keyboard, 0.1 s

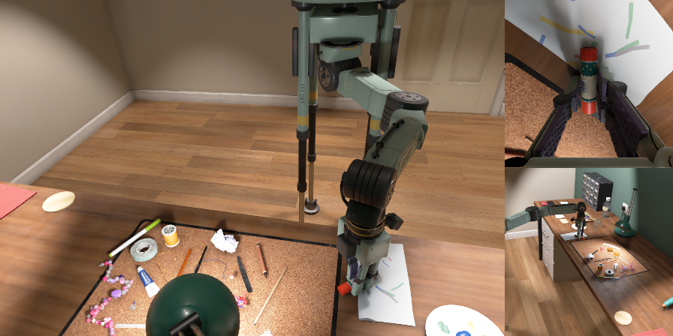R 161 613 449, 0 100 -1, 42 -1 -91, 19. Camera 636, -5 58 81, 100 8 0

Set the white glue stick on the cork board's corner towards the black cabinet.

> a1 r3 x6
